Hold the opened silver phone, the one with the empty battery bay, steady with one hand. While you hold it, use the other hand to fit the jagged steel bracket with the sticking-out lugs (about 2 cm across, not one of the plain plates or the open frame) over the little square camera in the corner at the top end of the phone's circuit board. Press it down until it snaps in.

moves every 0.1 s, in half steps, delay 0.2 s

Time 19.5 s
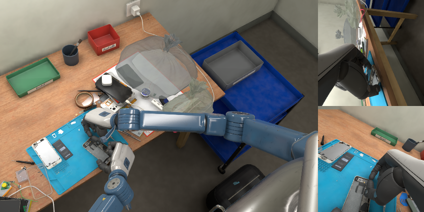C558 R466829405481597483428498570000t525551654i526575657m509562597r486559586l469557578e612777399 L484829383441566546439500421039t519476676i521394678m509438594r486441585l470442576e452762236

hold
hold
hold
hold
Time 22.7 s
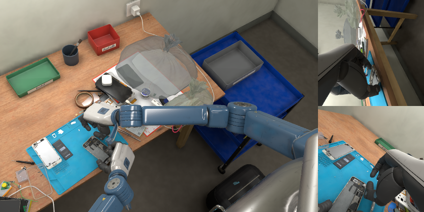C558 R467821407485599497416489553005t525548655i525586657m509561605r486557594l469556584e613771406 L484829383441566546439500421039t519476676i521394678m509438594r486441585l470442576e452762236

R514486514512484498500
R511494509506492499500
Ri501500500
hold
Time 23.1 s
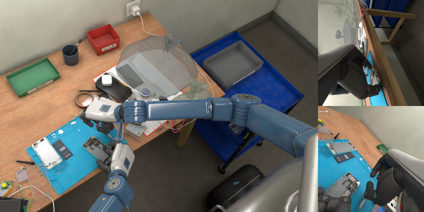C558 R470817411487599506409486539005t525548655i525586657m509561605r486557594l470555584e616766412 L484829383441566546439500421039t519476676i521394678m509438594r486441585l470442576e452762236

R502496498500500500500
Ri499500500
R502498500t509504502i499505502m500501503
Rt540523500i497541513m499506530r500498512l500499504
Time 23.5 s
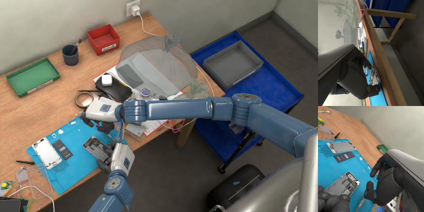C558 R470817411487599506409486538005t525548655i526586657m508561605r486557594l470555584e617766412 L484829383441566546439500421039t519476676i521394678m509438594r486441585l470442576e452762236

R502498500t561546488i501582505m497554570r497518554l498502527
Rt556566468i509594487m496629553r490582575l487541560
Rt524572453i511567475m499641510r489643533l475602544
Rt491558460i511530481r493622494l476608511
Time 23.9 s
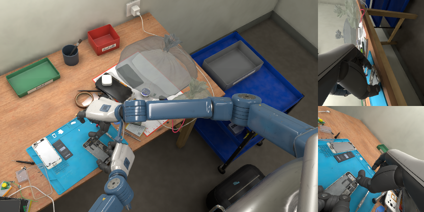C558 R470817411487599505409486538018t577578652i524648669m506587662r485561632l469554602e617766412 L484829383441566546439500421039t519476676i521394678m509438594r486441585l470442576e452762236

Rt489531475i506511491m502526485l482570481
Rt490510494i500495505m500502498r501512490l495521487
Rt498487510i490459528m499464520r501481512l498499500
Rt490466519i486414537m499392512r504419523l505464518
